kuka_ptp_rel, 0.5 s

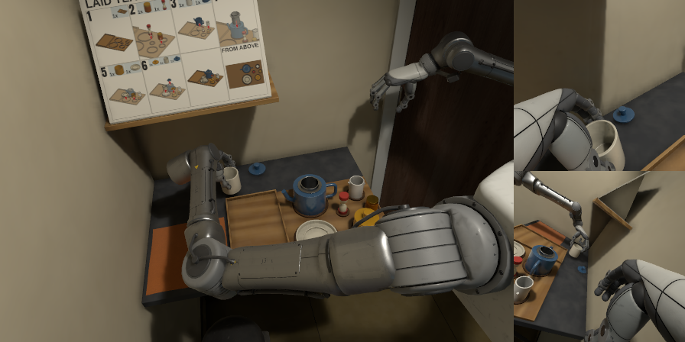R joints 54 48 -40 107 82 -58 -9, 674 -92 1111, 9 22 -97, 39 89 24, 55, tips 13 15 134, 25 86 135, 7 87 136, -11 87 131. L joints 32 54 -20 78 86 -53 -9, 724 426 958, 5 -38 -93, -94 30 -17, 60, tips 12 -11 134, 26 -86 135, 7 -88 135, -11 -44 62. Torso joints 815. Base. Camera -147 487 1744, 73 -13 -67, -27 -96 -11

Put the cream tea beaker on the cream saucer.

R: PTP_REL {A1 0.03, A2 -0.03, A3 -0.01, A4 -0.05, A5 0.01, A6 -0.02, A7 -0.01}
R: GRIP(55.0)
L: PTP_REL {A1 -4.25, A2 6.55, A3 5.82, A4 8.05, A5 10.18, A6 -8.46, A7 -6.68}
L: GRIP(44.5)
L: SET_thumb({thumb_x -0.1, thumb_y -0.1, thumb_z 0.9})
L: SET_ring({ring_x 0.0, ring_y -1.0, ring_z -0.3})
